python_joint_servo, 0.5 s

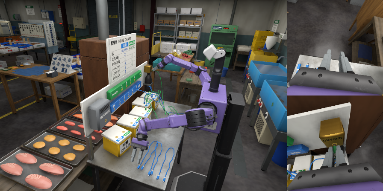R joints 122 71 76 84 68 69 -4, 654 -464 386, 76 0 -65, 0 -100 1, 12. L joints 169 62 -12 115 -83 -93 -27, 405 567 156, 0 64 -77, 100 0 0, 28. Torso joints 795. Base. Camera 103 1255 929, 32 -84 -43, -93 -37 3
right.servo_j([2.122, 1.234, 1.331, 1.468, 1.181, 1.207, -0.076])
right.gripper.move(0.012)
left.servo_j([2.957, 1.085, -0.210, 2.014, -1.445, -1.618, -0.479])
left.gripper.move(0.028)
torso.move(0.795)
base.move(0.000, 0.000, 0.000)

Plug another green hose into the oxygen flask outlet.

right.servo_j([2.109, 1.209, 1.330, 1.435, 1.191, 1.189, -0.076])
right.gripper.move(0.000)
left.servo_j([2.953, 1.085, -0.207, 2.012, -1.444, -1.620, -0.480])
